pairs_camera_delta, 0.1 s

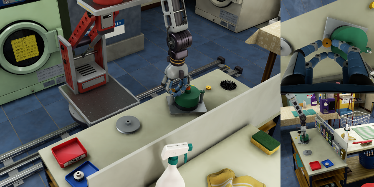R 150 -8 1339, 0 79 61, 94 -21 28, 23, tips 18 -20 146, 18 19 147, -18 7 142, -18 -7 142. Base. Camera 911, 0 -79 -61

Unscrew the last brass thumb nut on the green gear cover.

position x=-8 y=+1 z=-1 rotation rx=-0.1 ry=+19.4 rz=+15.0 grip=+3 thumb thumb_x=+0 thumb_y=-2 thumb_z=+0 index index_x=+0 index_y=+2 index_z=+0 middle middle_x=+0 middle_y=+2 middle_z=+0 ring ring_x=+0 ring_y=-2 ring_z=+0
